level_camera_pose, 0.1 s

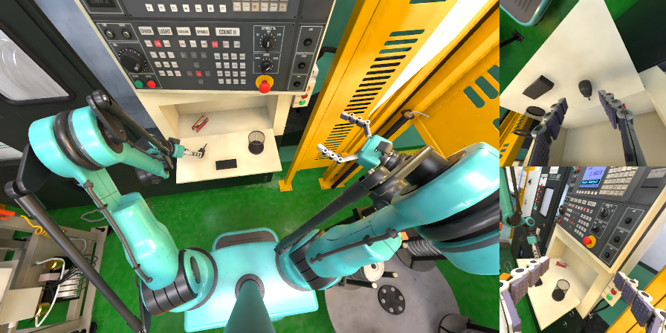R 245 489 373, -76 7 64, 62 -22 75, 116. L -272 801 478, 32 86 40, -92 17 35, 63. Camera 1713, 0 89 45, 100 0 0
R561622343424507564562478575116 L432700369532586540408517535063

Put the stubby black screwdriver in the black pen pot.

L432702369531587539408517534063
